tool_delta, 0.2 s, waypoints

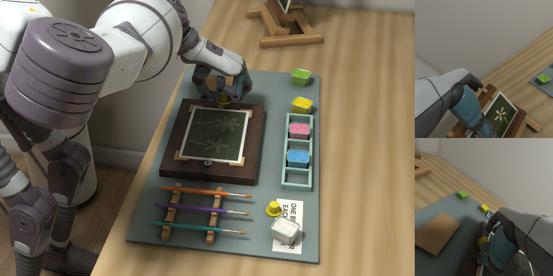R 32 735 1044, 5 100 0, 99 -5 -15, 2, tips 24 41 132, 29 72 136, 9 56 78. L 231 557 1444, 0 100 0, -96 0 29, 119, tips 21 13 152, 30 -130 154, 6 -130 154. Camera 781, -1 63 78, 100 1 0

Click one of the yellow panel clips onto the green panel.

R499500504500500500498t502513496i501487493m500500500 L500499502500500500500
